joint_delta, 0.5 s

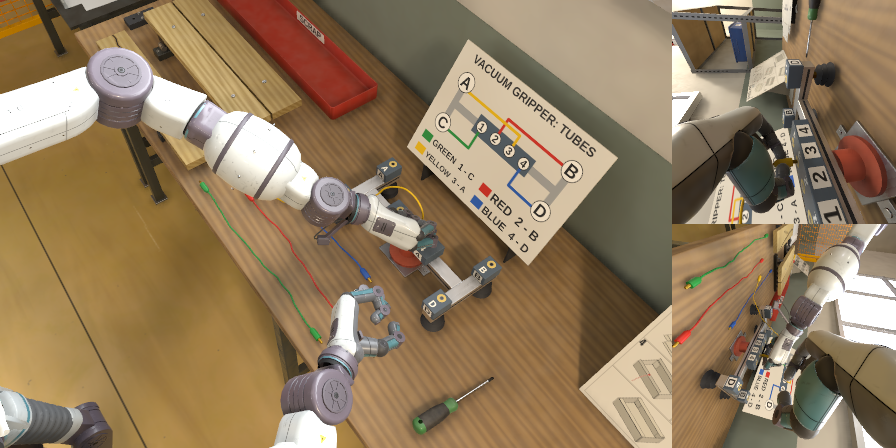R joints 36 70 -43 120 20 -20 -21, 684 -301 232, 90 -18 -41, 23 97 8, 9, tips 24 37 133, 26 79 135, 8 54 93. L joints 89 14 -110 70 -5 -23 39, 911 -133 130, 84 9 -53, -17 98 -11, 0, tips 25 -42 133, 27 -70 135, 9 -56 78. Torso joints 561. Camera 321 -635 1229, 32 46 -83, 82 -57 0

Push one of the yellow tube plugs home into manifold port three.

R505499497498503500497499t500500500i500500500m500500500 L486495503483476507514499t503484492i502513493m500500500
